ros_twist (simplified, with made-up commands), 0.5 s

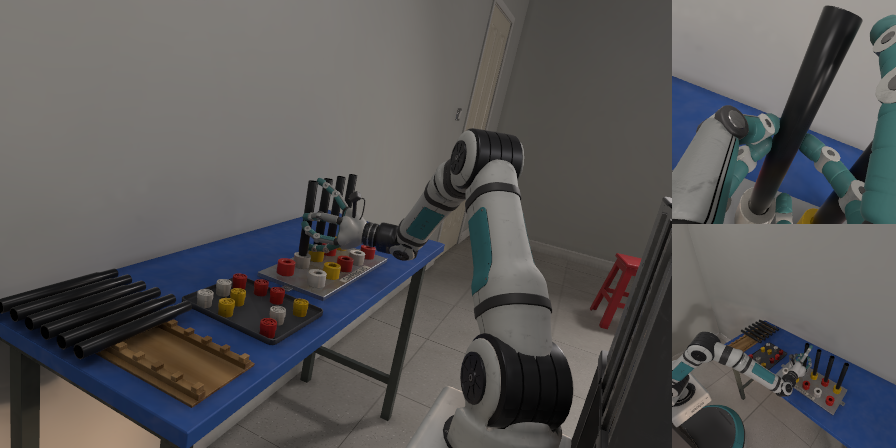R 639 -410 141, 98 17 -2, 13 -81 -57, 66, tips 0 -18 147, 97 -32 140, 13 15 148, -50 68 147, -16 -8 147. Base. Camera 46 652 475, 42 -87 -26, -87 -47 17

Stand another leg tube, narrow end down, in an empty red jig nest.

twist: {linear: {x: 0.000, y: -0.001, z: -0.001}, angular: {x: 0.00, y: 0.00, z: 0.00}}
gripper: {position: 0.078}
thumb: {thumb_x: 0.000, thumb_y: -0.030, thumb_z: 0.005}
index: {index_x: 0.000, index_y: 0.000, index_z: 0.000}
middle: {middle_x: 0.026, middle_y: 0.037, middle_z: 0.016}
ring: {ring_x: 0.000, ring_y: 0.000, ring_z: 0.000}
little: {little_x: -0.031, little_y: -0.012, little_z: 0.005}
cmd_vel: {linear: {x: 0.000, y: 0.000}, angular: {z: 0.000}}
